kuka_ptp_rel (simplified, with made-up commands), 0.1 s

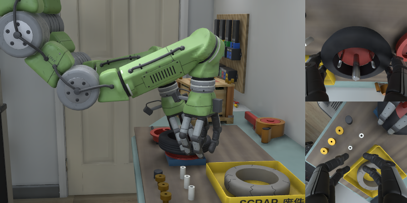R joints 1 -1 33 82 118 151 72, 494 -206 119, 0 1 -100, 72 70 1, 33, tips 19 -25 147, 18 24 147, -18 24 146, -18 -24 147. L joints -31 -12 43 73 24 -106 -26, 493 -5 78, 32 0 -95, 1 100 0, 126, tips 18 82 141, 18 -81 141, -18 -82 142, -18 83 141. Torso joints 824. Base. Camera 275 -1089 442, 11 97 -22, 99 -11 1

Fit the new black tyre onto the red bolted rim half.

R: GRIP(33.2)
L: PTP_REL {A1 -0.02, A2 0.19, A3 -0.47, A4 -0.31, A5 -0.39, A6 0.79, A7 -0.25}
